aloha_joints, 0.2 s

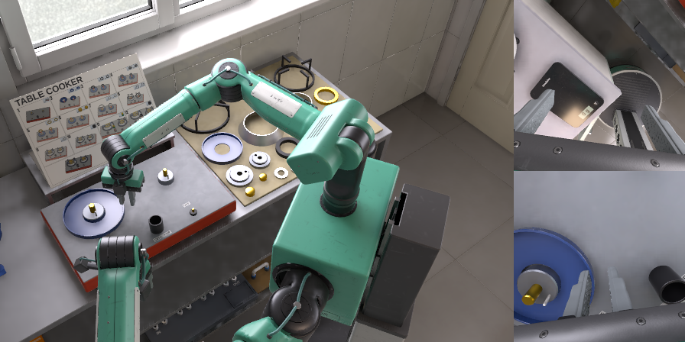R joints 97 18 -110 78 -80 73 -48, 672 -64 128, 1 2 -100, -97 -25 -1, 22. L joints 100 70 -76 130 -72 105 -117, 406 312 322, 0 0 -100, 0 -100 0, 110. Torso joints 617. Base. Camera -19 764 1428, 22 -63 -75, -93 -36 3
[1.740, 1.216, -1.323, 2.269, -1.258, 1.839, -2.040, 1.00, 1.690, 0.320, -1.918, 1.357, -1.390, 1.271, -0.830, 0.20, 0.617, 0.000, 0.000, 0.000]

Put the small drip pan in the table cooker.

[1.741, 1.216, -1.323, 2.268, -1.258, 1.840, -2.039, 1.00, 1.731, 0.442, -1.921, 1.492, -1.398, 1.283, -0.820, 0.22, 0.617, 0.000, 0.000, 0.000]
